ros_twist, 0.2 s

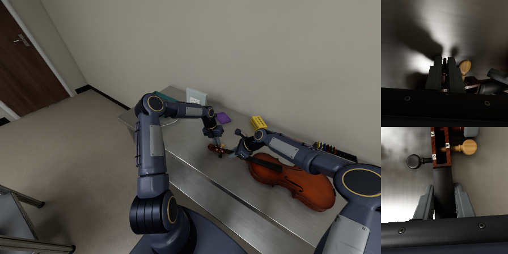R 521 124 33, -8 46 -88, 99 14 -1, 27. L 552 228 21, 6 -42 -90, 12 -90 43, 7. Base. Camera 38 51 678, 57 42 -71, 60 -80 0

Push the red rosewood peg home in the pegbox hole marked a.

right_twist: {linear: {x: -0.003, y: 0.000, z: 0.000}, angular: {x: 0.00, y: 0.00, z: 0.00}}
right_gripper: {position: 0.000}
left_twist: {linear: {x: 0.001, y: -0.007, z: 0.001}, angular: {x: 0.86, y: 0.14, z: 0.00}}
left_gripper: {position: 0.000}
cmd_vel: {linear: {x: 0.000, y: 0.000}, angular: {z: 0.00}}
